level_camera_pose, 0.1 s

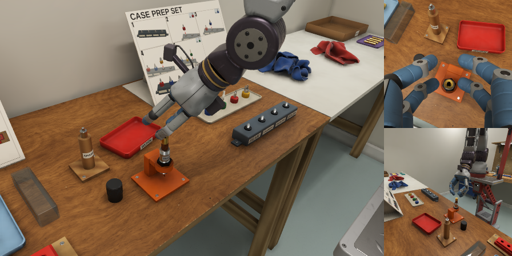R -38 328 495, -57 78 24, 39 0 92, 26, tips 19 -21 147, 18 21 147, -18 21 147, -18 -21 147. Camera 500, 4 57 82, 100 -8 0
R491582374443578524539500592026t500500500i500500500m500500500r500500500

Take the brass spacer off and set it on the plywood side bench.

R491582374443578525540500592026i500501500m500501500
